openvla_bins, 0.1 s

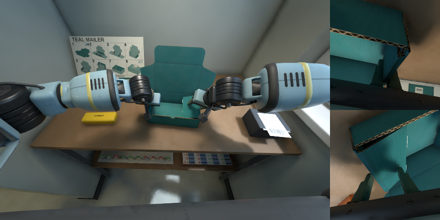R 147 -24 528, -19 14 97, -94 -31 -14, 55. L -71 -29 575, 5 20 98, -99 -10 7, 8. Base. Head -2 49. Camera 456, 0 -66 -75

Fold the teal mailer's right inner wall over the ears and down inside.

127 131 132 126 136 121 127 128 128 128 128 128 128 11 128 128 128 128 128
